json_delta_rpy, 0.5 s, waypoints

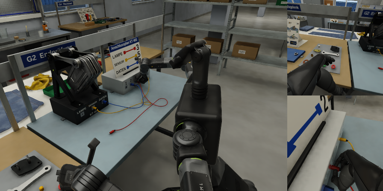R 516 -595 46, 57 21 -80, -28 -86 -42, 1, tips 15 35 106, 18 57 108, 6 45 63, -10 43 56, -22 42 51. L 377 370 172, 11 -63 -76, -98 -17 0, 96, tips 15 12 123, 21 -106 124, 4 -106 125, -13 -107 122, -28 -104 102. Base. Camera 19 753 757, 27 -82 -50, -95 -31 0

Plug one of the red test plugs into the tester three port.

{"right": {"position": {"x": 4.0, "y": -0.2, "z": 0.2}, "rotation": {"roll": 0.0, "pitch": -0.3, "yaw": 0.2}, "grip": 0.00, "thumb": {"thumb_x": 6.8, "thumb_y": 23.8, "thumb_z": -16.0}, "index": {"index_x": 6.3, "index_y": -24.2, "index_z": -19.0}, "middle": {"middle_x": 0.0, "middle_y": -0.3, "middle_z": 0.5}, "ring": {"ring_x": -0.1, "ring_y": 0.2, "ring_z": -0.1}, "little": {"little_x": 1.0, "little_y": 0.0, "little_z": -0.1}}, "left": {"position": {"x": 1.5, "y": 0.1, "z": -0.7}, "rotation": {"roll": 0.0, "pitch": 0.1, "yaw": 0.0}, "thumb": {"thumb_x": 0.0, "thumb_y": -0.1, "thumb_z": 0.0}, "index": {"index_x": 0.0, "index_y": 0.1, "index_z": 0.0}, "middle": {"middle_x": 0.0, "middle_y": 0.1, "middle_z": 0.0}}}
